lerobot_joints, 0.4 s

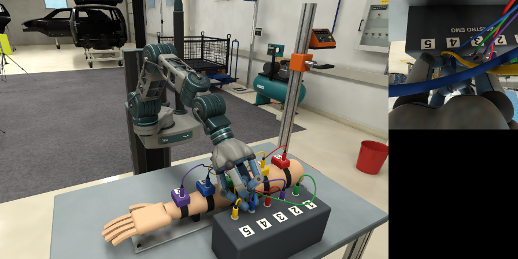R joints 39 -48 31 86 1 18 -37, 804 -10 152, 70 10 -71, 47 68 56, 0, tips 0 -21 157, 21 0 159, 0 -16 129, 24 0 98. Torso joints 535. Base. Camera 1150 -339 552, -81 40 -42, 44 90 1
{"j1.pos": 39.2, "j2.pos": -48.4, "j3.pos": 31.0, "j4.pos": 85.6, "j5.pos": 1.0, "j6.pos": 18.3, "j7.pos": -36.8, "grip.pos": 0, "thumb_x.pos": 0.0, "thumb_y.pos": -21.2, "thumb_z.pos": 157.3, "index_x.pos": 21.5, "index_y.pos": 0.0, "index_z.pos": 158.9, "middle_x.pos": 0.0, "middle_y.pos": -15.8, "middle_z.pos": 128.6, "ring_x.pos": 23.6, "ring_y.pos": 0.0, "ring_z.pos": 97.8, "t1.pos": 535.2, "forward.pos": 0.0, "left.pos": 0.0, "turn_left.pos": 0.0}

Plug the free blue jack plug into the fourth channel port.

{"j1.pos": 39.2, "j2.pos": -48.4, "j3.pos": 31.2, "j4.pos": 85.6, "j5.pos": 1.0, "j6.pos": 18.1, "j7.pos": -36.8, "grip.pos": 0, "thumb_x.pos": 0.0, "thumb_y.pos": -25.9, "thumb_z.pos": 157.3, "index_x.pos": 24.0, "index_y.pos": 0.0, "index_z.pos": 158.1, "middle_x.pos": 0.0, "middle_y.pos": -17.3, "middle_z.pos": 126.5, "ring_x.pos": 23.5, "ring_y.pos": 0.0, "ring_z.pos": 99.4, "t1.pos": 535.2, "forward.pos": 0.0, "left.pos": 0.0, "turn_left.pos": 0.0}
